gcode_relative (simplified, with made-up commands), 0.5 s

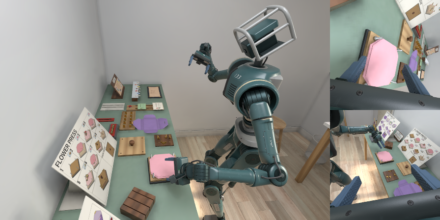R 337 -141 432, 11 87 -47, 92 9 39, 110. L 387 429 92, 68 -42 -60, 26 -63 73, 80. Base. Camera 300 993 754, 18 -84 -51, -97 -24 5

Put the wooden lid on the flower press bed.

T2 G91 G1 X0.6 Y-0.4 Z22.4 A1.5 B0.9 C-0.3 S79.9
